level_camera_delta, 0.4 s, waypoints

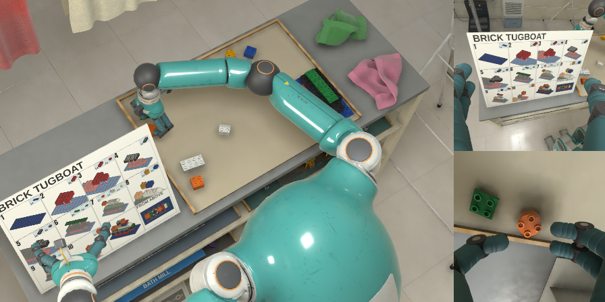R -131 1669 999, -1 100 -1, 75 0 -67, 43, tips 0 -30 129, 12 29 131, -12 29 131. L -254 1341 517, -22 58 78, 93 -11 35, 126, tips 0 75 145, 12 -74 147, -12 -74 147. Base. Camera 1720, 4 87 48, 100 -5 0

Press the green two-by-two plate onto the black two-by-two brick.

R500532503499501500499t500500500i500500500m500500500 L500501500500499500500 B500500500
